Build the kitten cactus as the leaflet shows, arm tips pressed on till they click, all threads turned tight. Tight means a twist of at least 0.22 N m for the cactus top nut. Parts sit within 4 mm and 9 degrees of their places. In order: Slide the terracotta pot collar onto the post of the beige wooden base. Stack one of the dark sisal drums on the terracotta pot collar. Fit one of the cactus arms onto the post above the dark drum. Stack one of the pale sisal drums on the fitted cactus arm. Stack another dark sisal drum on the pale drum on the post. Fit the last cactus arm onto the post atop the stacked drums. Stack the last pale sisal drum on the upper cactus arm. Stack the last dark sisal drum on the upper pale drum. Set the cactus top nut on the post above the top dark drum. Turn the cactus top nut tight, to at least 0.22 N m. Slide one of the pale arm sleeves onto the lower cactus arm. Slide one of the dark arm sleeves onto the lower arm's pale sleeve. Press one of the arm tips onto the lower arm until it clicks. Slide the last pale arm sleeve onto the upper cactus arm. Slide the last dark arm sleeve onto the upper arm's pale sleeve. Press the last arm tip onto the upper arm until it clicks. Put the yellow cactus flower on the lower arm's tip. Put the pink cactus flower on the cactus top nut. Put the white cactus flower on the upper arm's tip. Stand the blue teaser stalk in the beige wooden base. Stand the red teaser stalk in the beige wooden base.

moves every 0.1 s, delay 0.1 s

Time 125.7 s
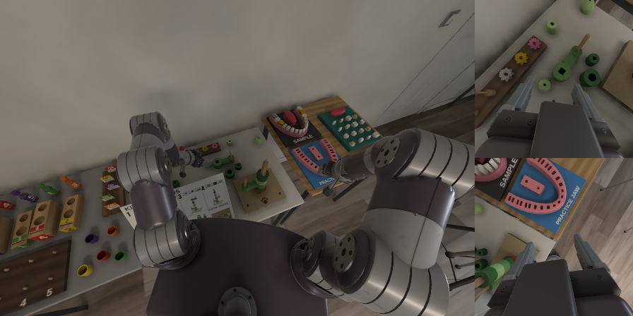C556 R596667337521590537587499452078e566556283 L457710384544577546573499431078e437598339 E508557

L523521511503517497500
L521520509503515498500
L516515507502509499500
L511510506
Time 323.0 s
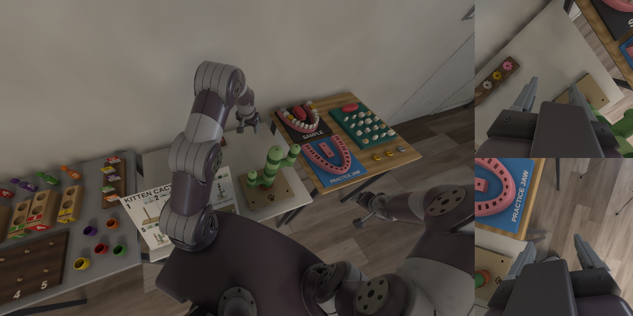C556 R622671305530591530571500429078e578560262 L512665400515596523586499449063e488561338 E525557

L458530519499494501500
L457530517499494502500
L456531515499494502500
L455531513499494501500
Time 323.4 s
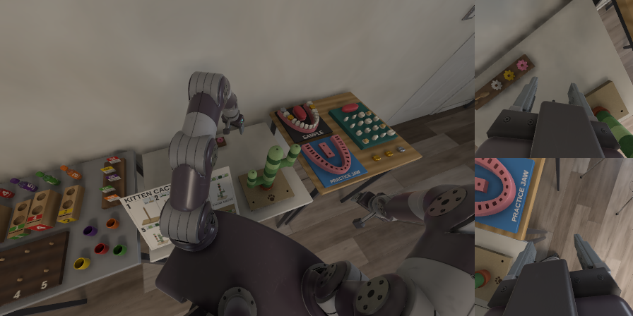C556 R622671305530591530571500429078e578560262 L495678409511597522590499456063e480573348 E525557

L455530511499495501500
L455531510499495501500
L456532511499495501500
L458533510499495501500
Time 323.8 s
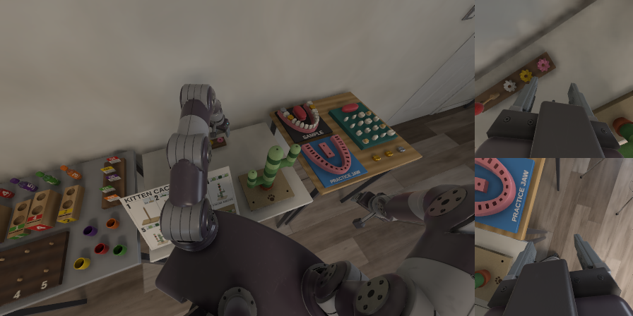C556 R622671305530591530571500429078e578560262 L476692415509598520593499463063e470586354 E525557

L462533508499496501500
L469530507499497501500
L479524505
L489517501501499501500
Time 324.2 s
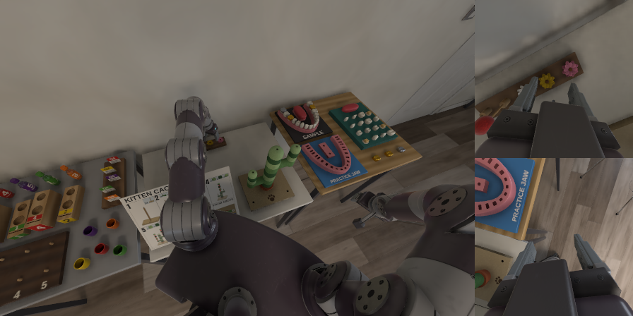C556 R622671305530591530571499429078e578560262 L460706419507598517595499469063e461601358 E525557

L496508500
hold
hold
hold
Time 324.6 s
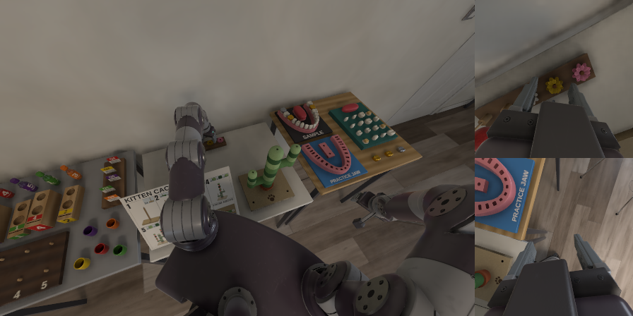C556 R622671305530591530571499429078e578560262 L457711419506598518595500469063e460607358 E525557

hold
L501499499
hold
L501499499
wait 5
L501500498
L501502498
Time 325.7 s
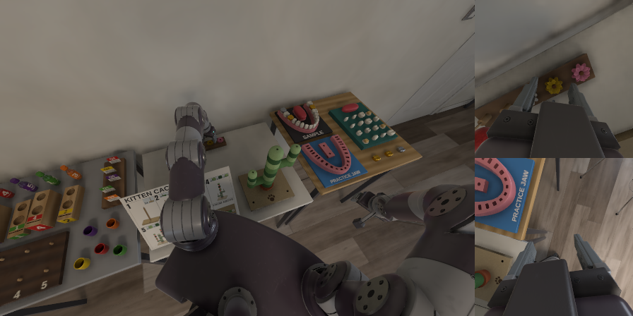C556 R622671305530591530571499429078e578560262 L458711419506598518595500469063e460607358 E525557

L501503498
L501504497
L501504497
L500504497
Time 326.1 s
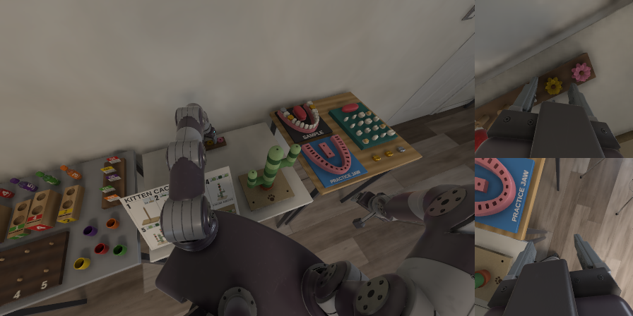C556 R622671305530591530571499429078e578560262 L458713419506598518595500469063e460608358 E525557

L500504499
L500505499
L500505499
L500504499
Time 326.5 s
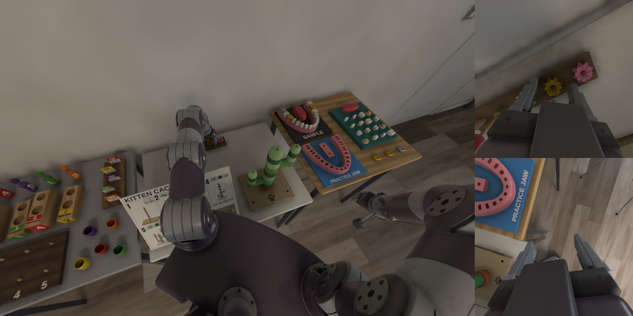C556 R622671305530591530571499429078e578560262 L458715418506598518595500469063e460610358 E525557

L500504499
hold
L500500499
L500499499500500500497
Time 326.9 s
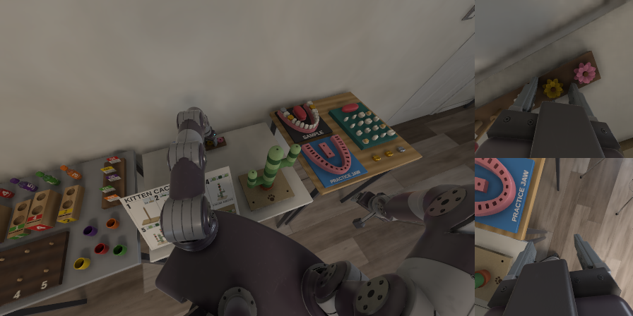C556 R622671305530591530571499429078e578560262 L458717418506598518595500469063e460612358 E525557

hold
L500499499500500500497
hold
L500499499500500500497
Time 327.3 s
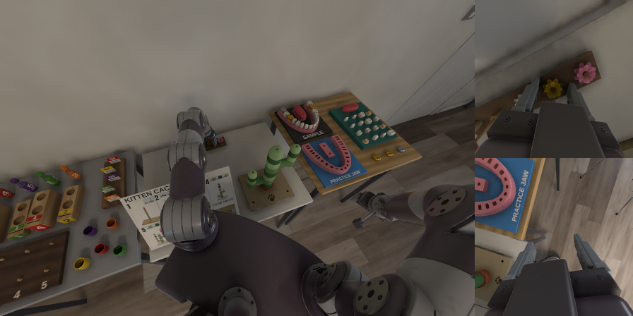C556 R622671305530591530571499429078e578560262 L458717418506598518595500469057e460612358 E525557

hold
L500498499500500500497
hold
L500499499500500500497
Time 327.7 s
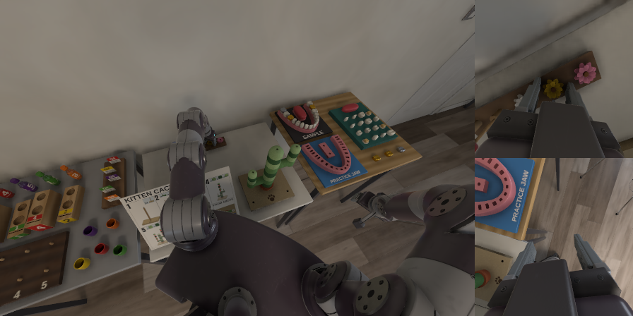C556 R622671305530591530571499429078e578560262 L458717418506598518595499469051e460612358 E525557

hold
L501499499501500500497
hold
L500498499500500500497
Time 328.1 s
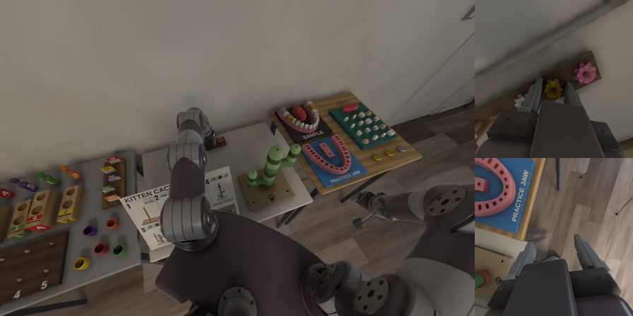C556 R622671305530591530571499429078e578560262 L458717418506598518595500469045e460612358 E525557

hold
L500499499500500500497
hold
hold
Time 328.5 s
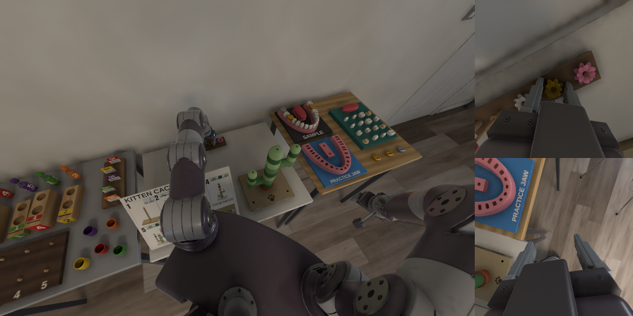C556 R622671305530591530571499429078e578560262 L458717418506598518595500469041e460612358 E525557

L500499499500500501497
hold
L500499499500500500500
L500499499500500500497
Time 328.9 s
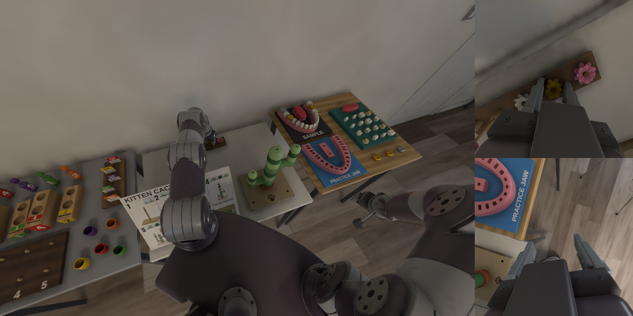C556 R622671305530591530571499429078e578560262 L458717418506598518595500469039e460612358 E525557

L500498499
L500488499
L501476498
L507465489500500500497
L515461478
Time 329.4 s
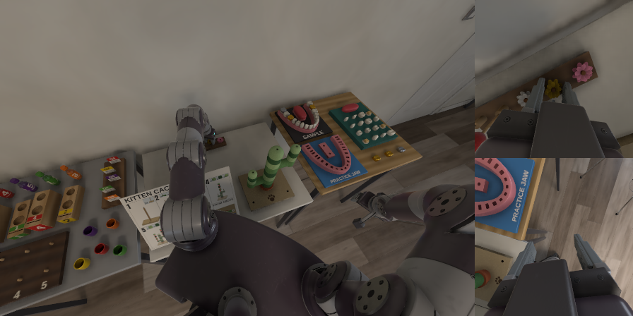C557 R622671305530591530571499429078e578560262 L458713418505598518595500469037e460607358 E525557

L522462468
L526468462
L528471459
L528472459499501499500
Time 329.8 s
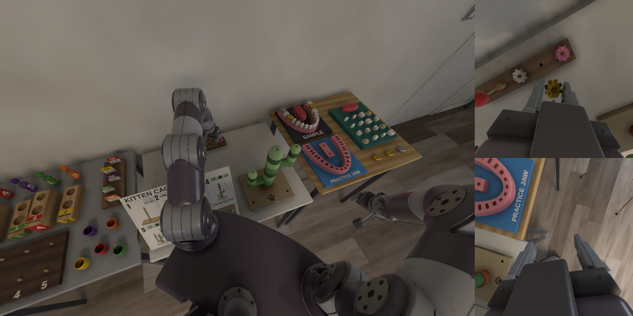C556 R622671305530591529571499429078e578560262 L467697406505598519595501470036e465585353 E525557

L528471458
L528472458499502500500
L529472458499503500500
L528472459499504499500
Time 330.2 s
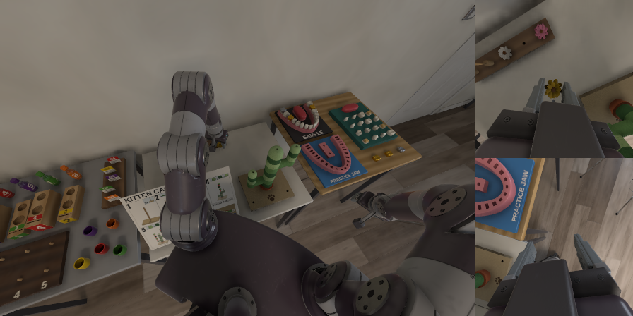C556 R622671305530591529571499429078e578560262 L479685389506598519595501468036e473567343 E525557

L528472458499505499500
L528473459499505500500
L530473458499506500500
L531474458499508499500
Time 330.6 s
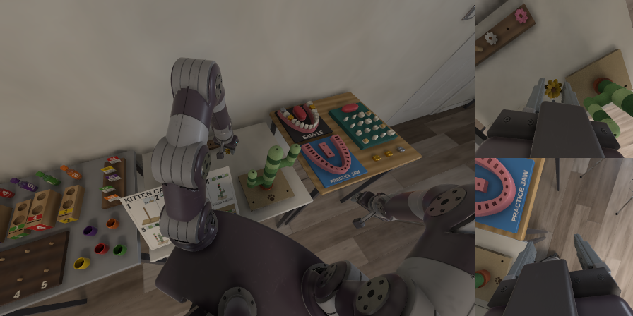C556 R622671305530591529571499429078e578560262 L490673371507598519592501462036e480554330 E525557

L533475459499509499500
L534478459499510500500
L534483462499512500500
L533488466499512500500
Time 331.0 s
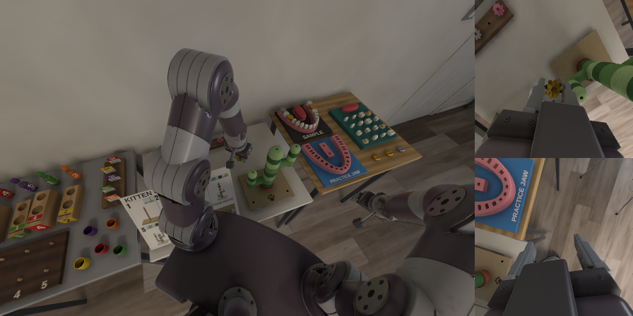C556 R622671305530591529571499429078e578560262 L504663354509598518587501450036e485544315 E525557

L527493474499508499500
L519497482499504499500
L510499491
L504499496
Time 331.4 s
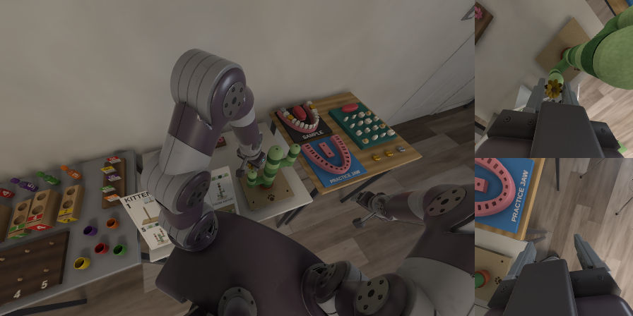C556 R622671306530591530571499429078e578560263 L515660343511598516580501440036e489541308 E525557

hold
hold
hold
hold
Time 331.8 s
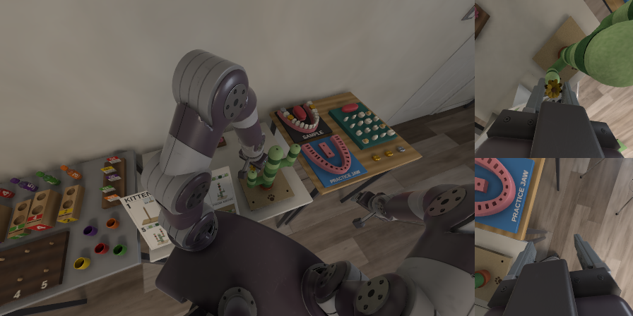C556 R622671306530591530571499429078e578560262 L516659342511598515580500440036e489541307 E525557

hold
L499500500
hold
hold
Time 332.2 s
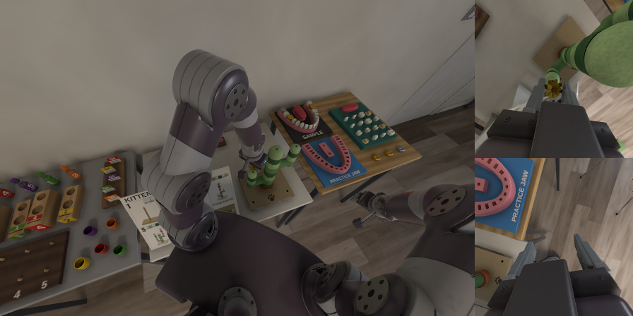C556 R622671306530591530571500429078e578560263 L516660342511598515580500440036e489541307 E525557

hold
L499499499
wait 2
L499500500
L499503500
L498505499
L498505499
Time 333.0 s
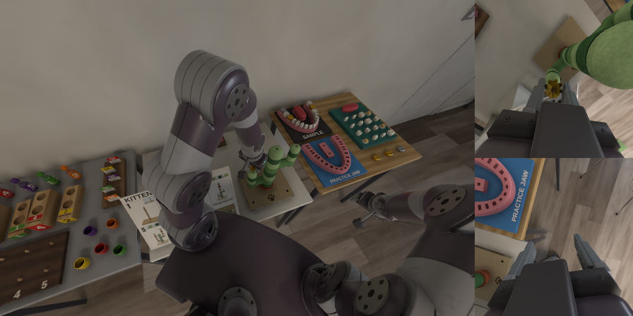C556 R622671306530591530571500429078e578560263 L516661343512598515580500440036e490542308 E525557

L499505499
L499505499
L499505499
L499505499
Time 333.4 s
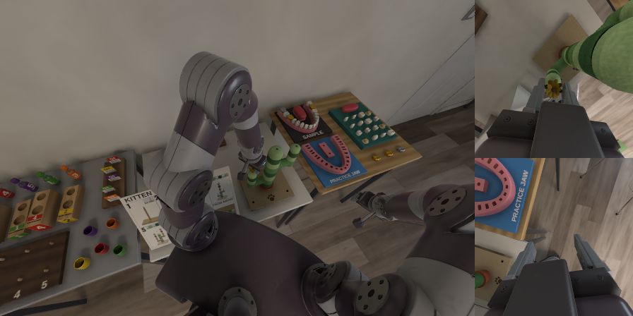C556 R622671306530591530571500429078e578560262 L516663342511598515580500440036e491543310 E525557

L499505499
L499505500
L499505500
L499505499
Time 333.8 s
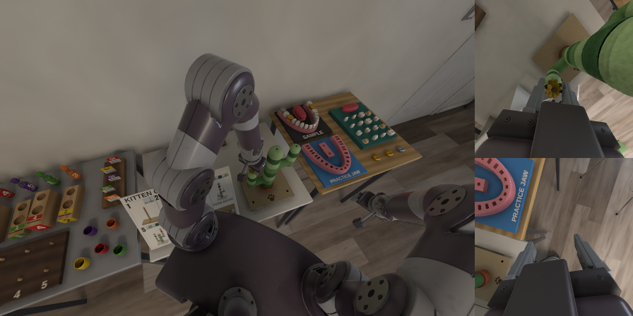C556 R622671306530591530571500429078e578560262 L515666343511598515580500440036e492545311 E525557

L499505499
L499504499
hold
hold
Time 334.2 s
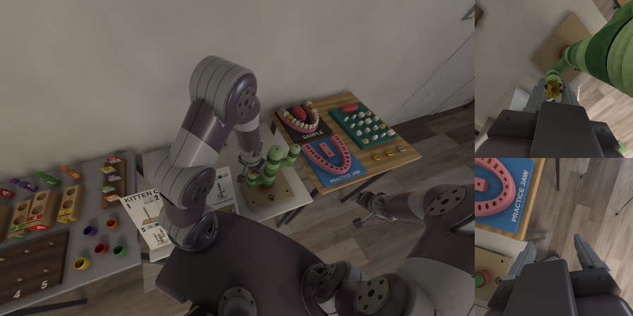C556 R622671306530591530571500429078e578560262 L515668342511598515580500440036e493546313 E525557

L500500499500500500527
hold
hold
hold
hold
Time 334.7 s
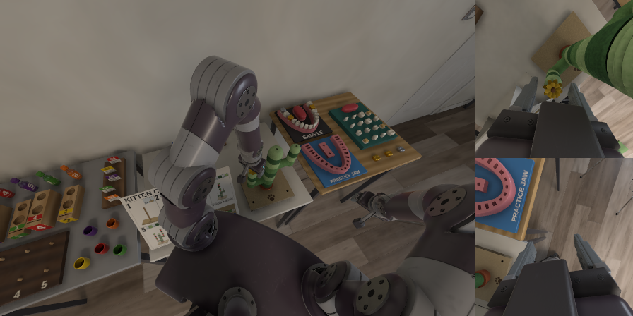C556 R622671305530591530571500429078e578560262 L516668342511598515580500440063e494546313 E525557

hold
L497487498
L496474497
L493464501501498499500
L489463509501495499500
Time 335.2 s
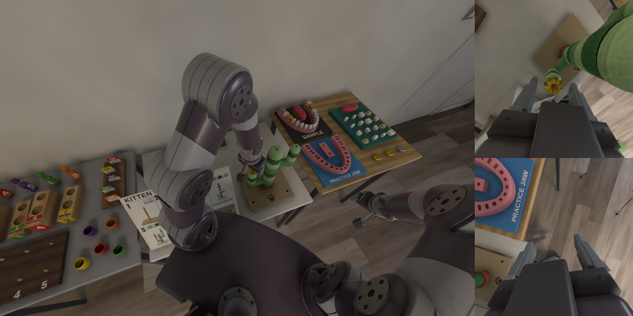C556 R622671305530591530571500429078e578560262 L515663342512598515580500440063e490543309 E525557

L483483525502490499500
L478506540502486499500
L476521546502486499500
L476526546503487499500
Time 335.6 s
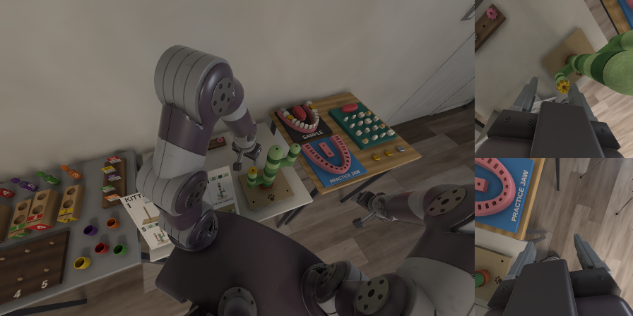C556 R622671306530591530571500429078e578560263 L509655352511597519587500451063e484540309 E525557

L475527544503487500500
L475527543503488500500
L475528543504489499500
L476528543504491499500
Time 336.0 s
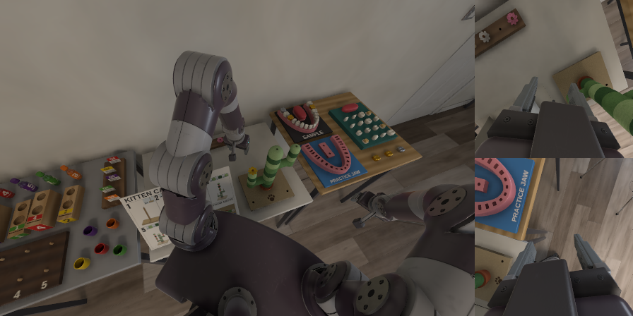C556 R622671305530591530571500429078e578560262 L499667371508597524595500468063e484550325 E525557

L475528543504491500500
L475529542504491500500
L476528541504492500500
L475528542503493500500
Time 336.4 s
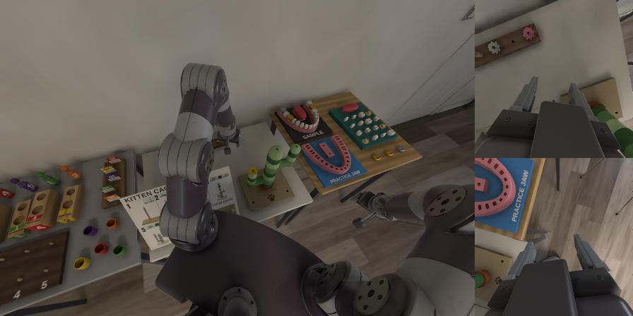C556 R622671305530591530571500429078e578560262 L490680389506596529598500481063e480563339 E525557

L475528543503494499500
L476528542504494499500
L478530540504494500500
L480531538504495500500
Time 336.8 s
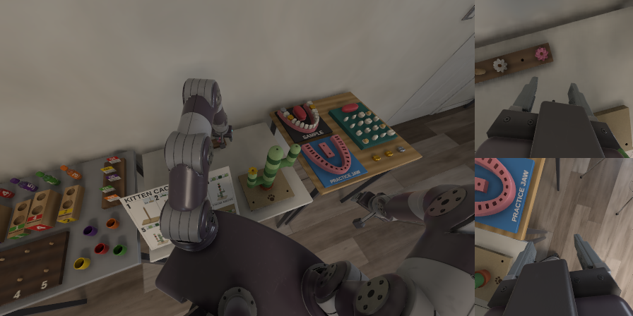C556 R622671305530591530571500429078e578560262 L481692407504594533600499490063e475579350 E525557

L483531534504496500500
L486530529503497500500
L491523520
L495515511502499501500
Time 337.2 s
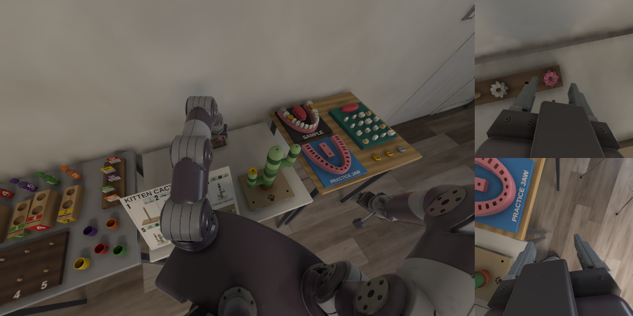C556 R622671305530591530571500429078e578560262 L474706422502593536600499496063e471598357 E525557

L498507504
L500502500501500500500
hold
hold
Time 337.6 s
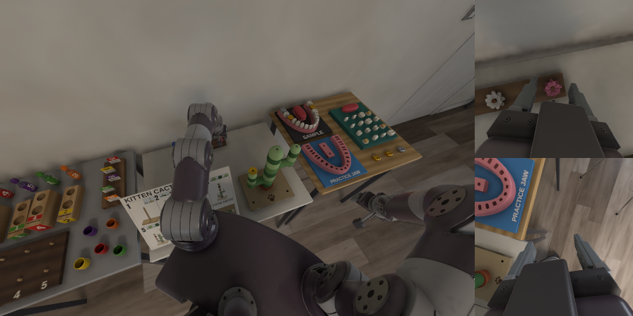C556 R622671305530591530571499429078e578560262 L473710425501593537600500497063e471604358 E525557

hold
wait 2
L500500499
L500502499
L500504498
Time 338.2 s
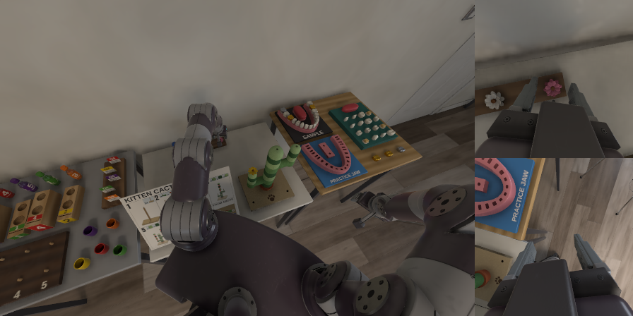C556 R622671305530591530571499429078e578560262 L473711425501593537600500497063e471604358 E525557

L500505497
L500505497
L500504498
L500504499
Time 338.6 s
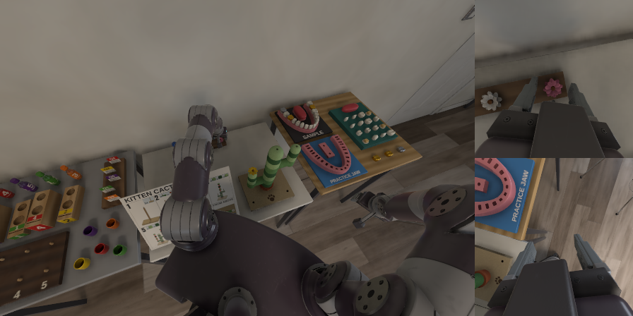C556 R622671305530591530571499429078e578560262 L473713425501593537600500497063e471606358 E525557

L500504499
L499505499
L499505499
L500504499
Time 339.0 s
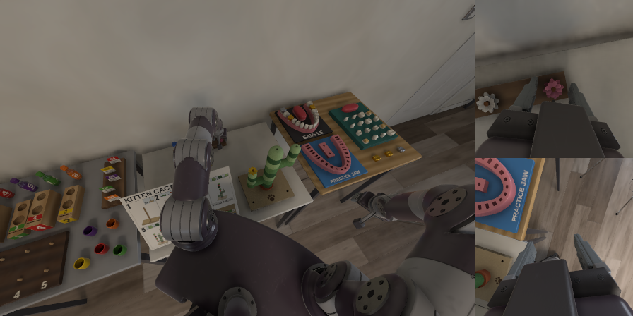C556 R622671305530591530571499429078e578560262 L473716424501593537600500497063e471608358 E525557

hold
L500500499
L500499499500500500497
hold
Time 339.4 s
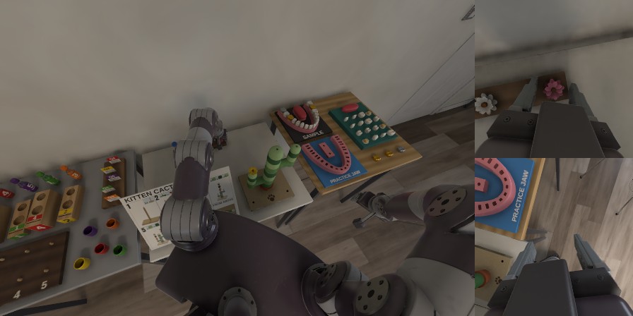C556 R622671305530591530571499429078e578560262 L473717424501593537600500497063e471610358 E525557

hold
L500499500500500500497
hold
L500499499501500500497
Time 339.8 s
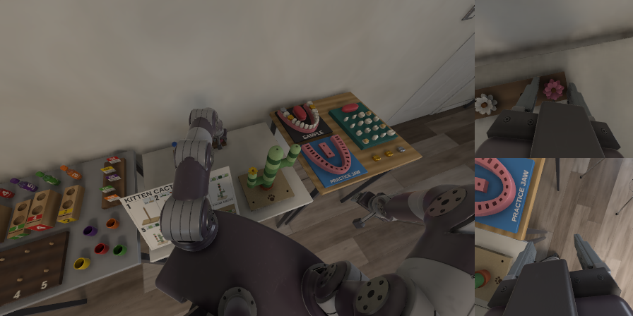C556 R622671305530591530571499429078e578560262 L473717425501593537600500497057e471610358 E525557

hold
L500499499500500500497
hold
L500499499500500500497
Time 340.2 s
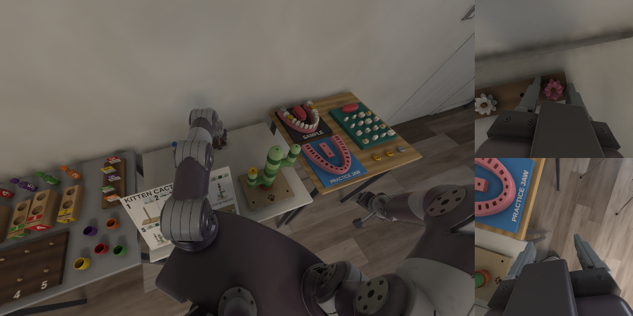C556 R622671305530591530571499429078e578560262 L473717425501593537600500497051e471610358 E525557

hold
L500499499500500500497
hold
L499498499500500500497
